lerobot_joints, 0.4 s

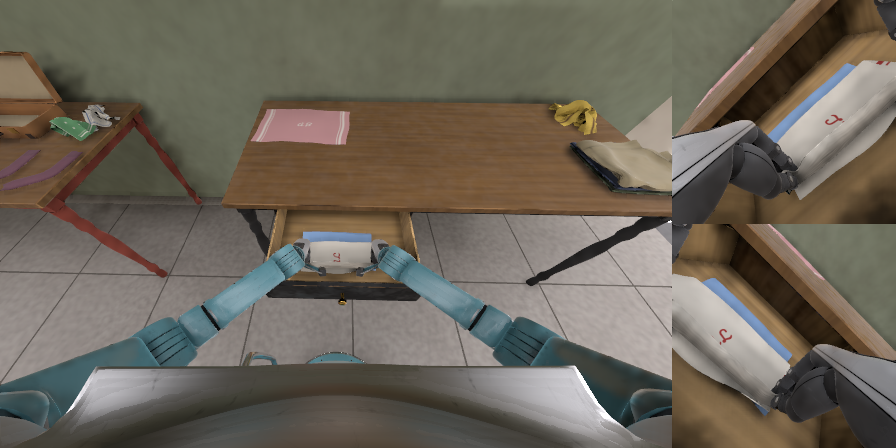R joints 23 20 -52 81 -2 -56 57, 456 -133 700, -4 1 -100, 100 -2 -4, 0, tips 16 41 123, 22 50 126, 6 41 121. L joints 22 15 -50 79 -5 -56 53, 459 103 701, -4 0 -100, -100 2 4, 0, tips 13 -37 125, 22 -48 125, 5 -48 125. Torso joints 354. Base. Head 0 55. Camera 125 0 1399, 57 0 -82, 0 -100 0
{"right_j1.pos": 22.6, "right_j2.pos": 20.1, "right_j3.pos": -51.6, "right_j4.pos": 81.4, "right_j5.pos": -2.3, "right_j6.pos": -55.5, "right_j7.pos": 56.5, "right_grip.pos": 0, "right_thumb_x.pos": 15.5, "right_thumb_y.pos": 40.9, "right_thumb_z.pos": 123.4, "right_index_x.pos": 21.9, "right_index_y.pos": 50.2, "right_index_z.pos": 125.7, "right_middle_x.pos": 5.7, "right_middle_y.pos": 41.2, "right_middle_z.pos": 120.8, "left_j1.pos": 22.3, "left_j2.pos": 14.5, "left_j3.pos": -49.6, "left_j4.pos": 78.6, "left_j5.pos": -4.9, "left_j6.pos": -56.0, "left_j7.pos": 52.9, "left_grip.pos": 0, "left_thumb_x.pos": 13.2, "left_thumb_y.pos": -37.4, "left_thumb_z.pos": 124.6, "left_index_x.pos": 22.1, "left_index_y.pos": -48.0, "left_index_z.pos": 124.9, "left_middle_x.pos": 4.5, "left_middle_y.pos": -48.3, "left_middle_z.pos": 124.9, "t1.pos": 354.2, "forward.pos": 0.0, "left.pos": 0.0, "turn_left.pos": 0.0, "pan.pos": -0.1, "tilt.pos": 55.0}

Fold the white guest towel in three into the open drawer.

{"right_j1.pos": 23.5, "right_j2.pos": 19.6, "right_j3.pos": -51.8, "right_j4.pos": 79.9, "right_j5.pos": 1.9, "right_j6.pos": -57.3, "right_j7.pos": 54.1, "right_grip.pos": 0, "right_thumb_x.pos": 20.4, "right_thumb_y.pos": 75.1, "right_thumb_z.pos": 104.4, "right_index_x.pos": 18.0, "right_index_y.pos": 23.4, "right_index_z.pos": 111.0, "right_middle_x.pos": 5.2, "right_middle_y.pos": 37.3, "right_middle_z.pos": 117.6, "left_j1.pos": 23.5, "left_j2.pos": 13.9, "left_j3.pos": -49.5, "left_j4.pos": 76.6, "left_j5.pos": 0.0, "left_j6.pos": -57.9, "left_j7.pos": 50.1, "left_grip.pos": 0, "left_thumb_x.pos": 20.5, "left_thumb_y.pos": -75.9, "left_thumb_z.pos": 104.2, "left_index_x.pos": 16.9, "left_index_y.pos": -22.6, "left_index_z.pos": 110.1, "left_middle_x.pos": 5.1, "left_middle_y.pos": -36.2, "left_middle_z.pos": 117.7, "t1.pos": 354.2, "forward.pos": 0.0, "left.pos": 0.0, "turn_left.pos": 0.0, "pan.pos": -0.1, "tilt.pos": 55.0}
